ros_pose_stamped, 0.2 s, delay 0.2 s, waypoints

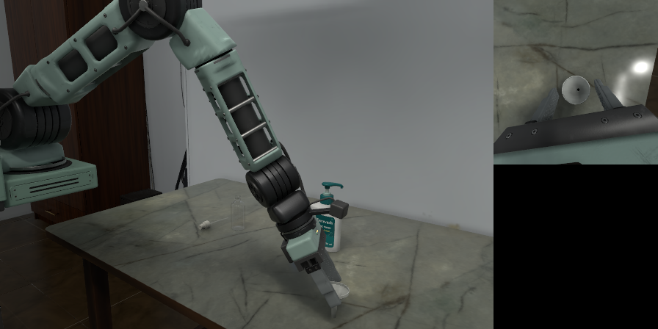R 490 -668 59, 22 -45 -86, -90 -44 0, 68. Camera -96 -956 428, 75 63 -22, 64 -77 0
pose: {position: {x: 0.4898, y: -0.6681, z: 0.0592}, orientation: {x: 0.819, y: -0.511, z: 0.223, w: 0.137}}
gripper: {position: 0.0683}

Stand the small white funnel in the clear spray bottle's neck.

pose: {position: {x: 0.4917, y: -0.6737, z: 0.0504}, orientation: {x: 0.818, y: -0.513, z: 0.220, w: 0.140}}
